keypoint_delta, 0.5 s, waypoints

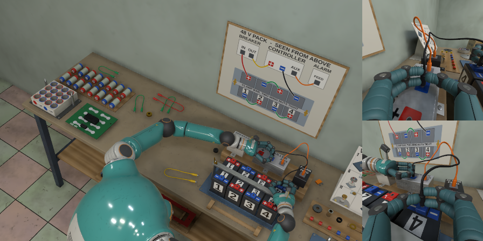R 526 1445 1005, 15 18 97, 99 -3 -14, 3, tips 0 -12 127, 12 8 130, -12 10 130. L 515 1453 1158, 95 18 -25, -26 4 -97, 3, tips 0 12 129, 12 -6 130, -12 -9 132. Base. Camera 1603, 4 73 68, 100 -5 0

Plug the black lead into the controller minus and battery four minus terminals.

R501523501504503499495503500t500520484i500481487m500481488 L501523501500503504498504495t500477482i500519486m500523484 B500500500
